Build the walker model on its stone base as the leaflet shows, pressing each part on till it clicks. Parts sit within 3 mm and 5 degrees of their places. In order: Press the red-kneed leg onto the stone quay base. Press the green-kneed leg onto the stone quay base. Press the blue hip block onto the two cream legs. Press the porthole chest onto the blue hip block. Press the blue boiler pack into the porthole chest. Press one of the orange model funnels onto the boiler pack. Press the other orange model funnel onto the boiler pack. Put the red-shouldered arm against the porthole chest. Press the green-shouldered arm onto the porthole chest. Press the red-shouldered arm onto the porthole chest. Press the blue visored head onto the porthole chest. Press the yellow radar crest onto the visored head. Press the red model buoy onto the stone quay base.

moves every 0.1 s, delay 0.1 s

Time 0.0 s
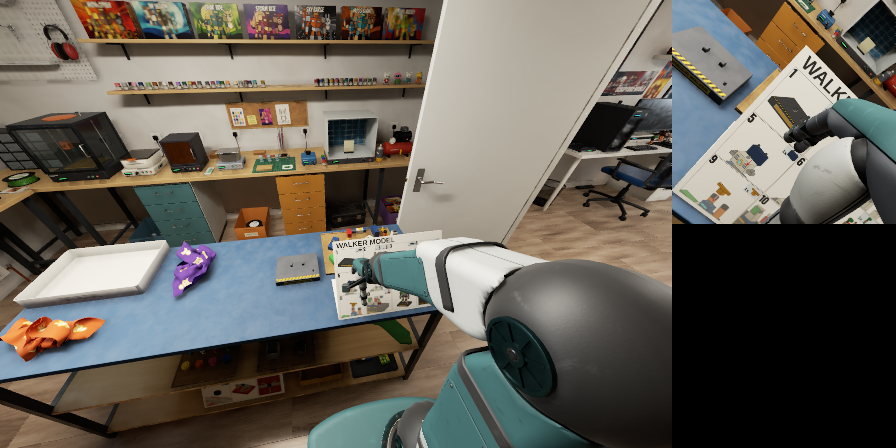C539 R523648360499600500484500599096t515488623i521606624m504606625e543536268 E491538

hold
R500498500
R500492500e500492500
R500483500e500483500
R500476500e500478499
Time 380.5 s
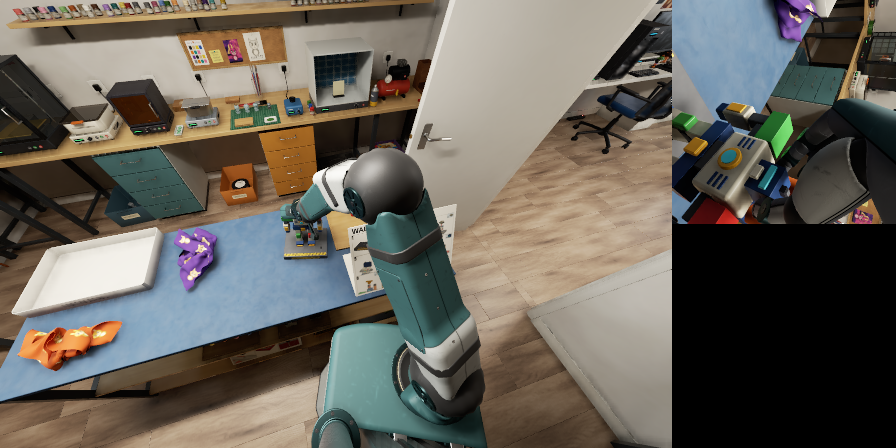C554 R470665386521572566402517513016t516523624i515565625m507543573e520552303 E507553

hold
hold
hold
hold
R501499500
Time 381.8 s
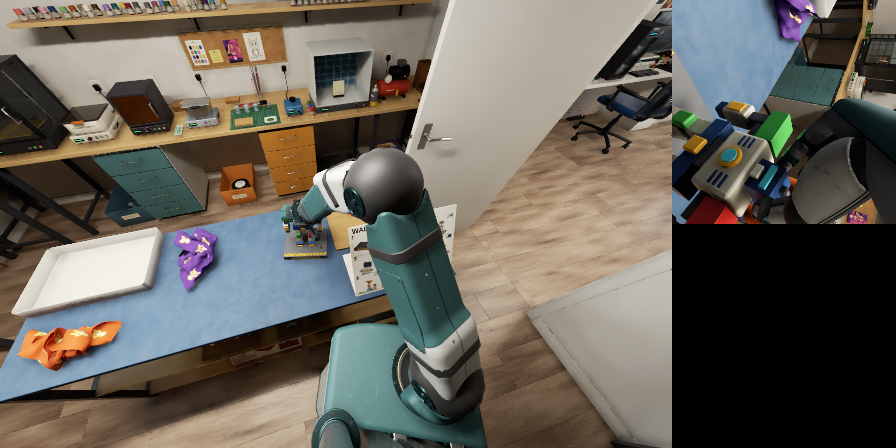C554 R470664386520570569402516512016t516523625i515565625m507543572e520552303 E507553

R502501498509495499500
R501501499506497499500
hold
R501500500
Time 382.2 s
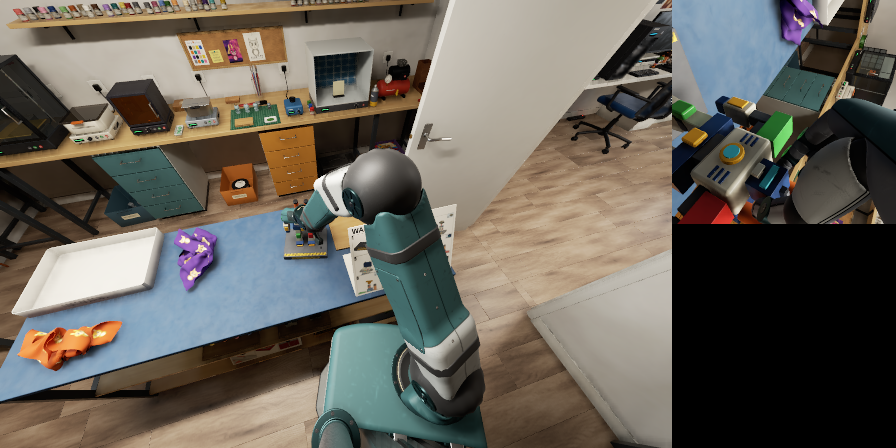C554 R470665386516562577402516508016t516523625i515565625m507543572e519553303 E507553

R501500500500500500500
Ri500497500m500500499
Rt500501500i500499500
Rt500499500i500501500m500500501
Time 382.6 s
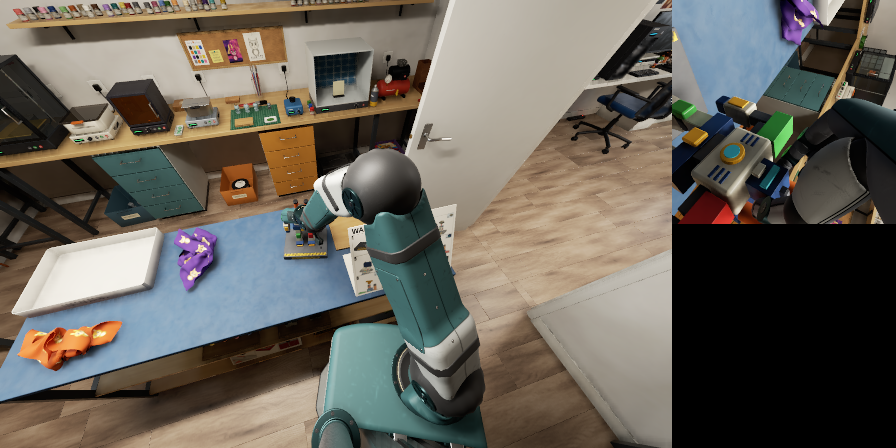C554 R470665386516562577402516508016t516524625i515565626m507543572e519553304 E507553

Rt500496500i500503500m500500501
Rt500494500i500505500
Rt500492500i500513500m500500501
Rt500495500i500510500
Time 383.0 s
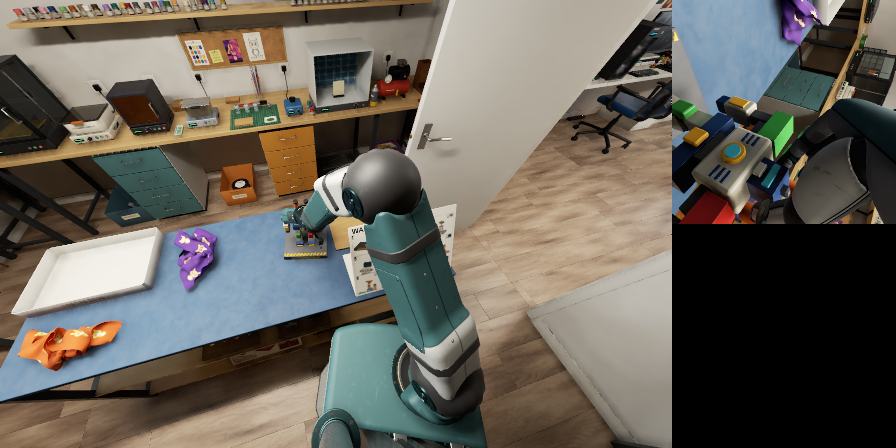C554 R470665386517562577402516508022t516520625i515569626m507543573e519553304 E507553

hold
hold
Rm499500501
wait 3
R500492497498502502500
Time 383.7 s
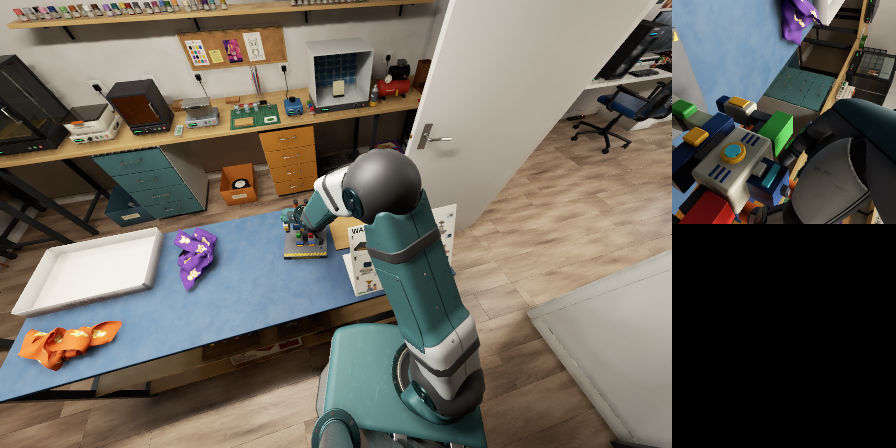C554 R470665386517562577402516508030t516515625i515578626m506543574e519553304 E507553

R499485495496504505500
R499483496492509509500
R500486500489513512500
R500488503486517515500
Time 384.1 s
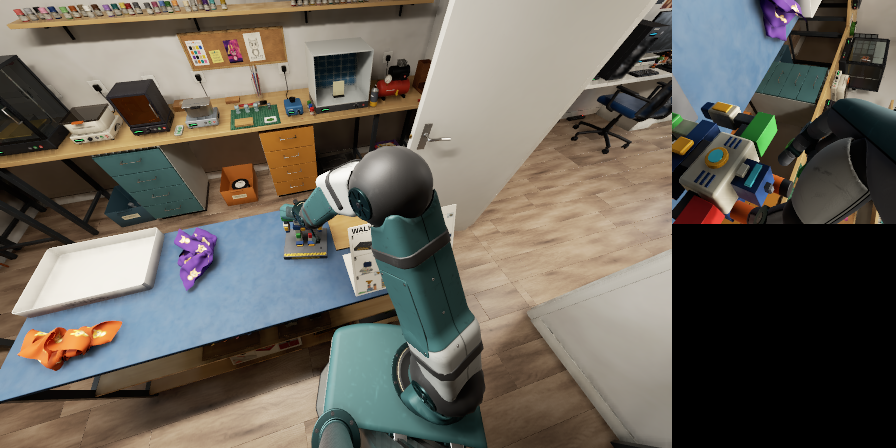C554 R470660384517570570402508516030t516515625i515578626m506543574e521550301 E507553

R500490503485518516500
R501491503485519516500
R501491503486519516500t500506500i500494500
R501492504486519516500
